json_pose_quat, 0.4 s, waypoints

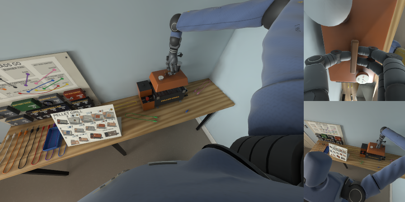R 816 -363 296, 0 0 -100, -100 -6 0, 9, tips 0 -17 158, 15 15 160, -15 15 160. Base. Head -14 52. Camera 134 -27 845, 60 -15 -79, -25 -97 0
{"arm": {"position": [0.816, -0.363, 0.296], "rotation": [0.001, -0.727, 0.686, 0.002], "gripper": 0.009, "thumb": [0.000, -0.017, 0.158], "index": [0.015, 0.015, 0.160], "middle": [-0.015, 0.015, 0.160]}, "base": [0.000, 0.000, 0.000], "head": [-0.251, 0.901]}

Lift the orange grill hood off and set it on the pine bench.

{"arm": {"position": [0.776, -0.433, 0.326], "rotation": [-0.003, -0.727, 0.686, 0.001], "gripper": 0.000, "thumb": [0.000, 0.001, 0.146], "index": [0.015, -0.003, 0.150], "middle": [-0.015, -0.003, 0.150]}}
